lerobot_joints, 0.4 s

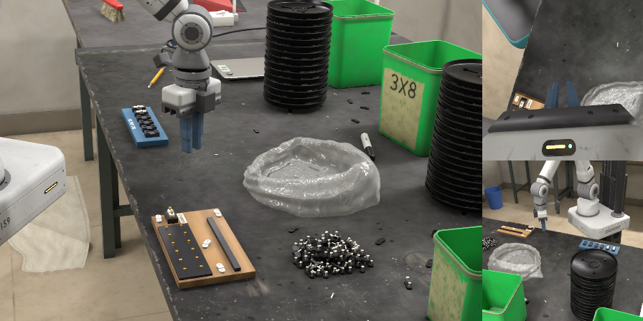R joints -20 15 119 1 47 41, 464 147 851, -1 0 -100, 37 93 0, 14. Torso joints 356. Camera 919 -1003 1385, -27 87 -42, 95 31 3
{"j1.pos": -19.8, "j2.pos": 14.7, "j3.pos": 119.0, "j4.pos": 0.5, "j5.pos": 46.7, "j6.pos": 41.5, "grip.pos": 13, "t1.pos": 355.6}

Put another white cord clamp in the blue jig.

{"j1.pos": -8.6, "j2.pos": 21.4, "j3.pos": 112.1, "j4.pos": -0.2, "j5.pos": 46.8, "j6.pos": 46.6, "grip.pos": 13, "t1.pos": 355.6}
